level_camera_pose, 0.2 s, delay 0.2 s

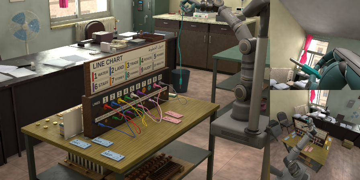R 267 247 2161, -80 54 -27, -60 -71 37, 2, tips 15 28 90, 15 48 91, 6 37 53. Base. Camera 942, 0 32 95, 100 1 0
R567562790420554473440429537002t500500500i500500500m500500500 B500500500

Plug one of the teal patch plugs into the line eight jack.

R567563792420554473440429537000t505525483i506476479
